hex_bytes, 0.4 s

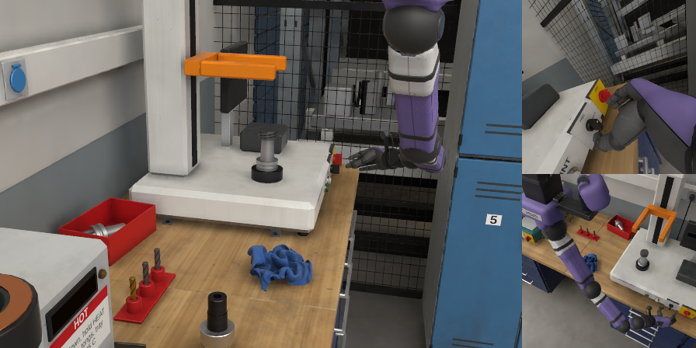R 309 576 1791, -87 42 25, 28 1 96, 60, tips 15 10 122, 21 85 123, 4 85 123, -13 85 120, -28 86 105. Base. Camera 662, 1 33 94, 100 -2 0

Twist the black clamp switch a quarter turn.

7FB7FA9B27F68107EAA287F78B08047FF7418028007568027FF76280180577F81E800800800
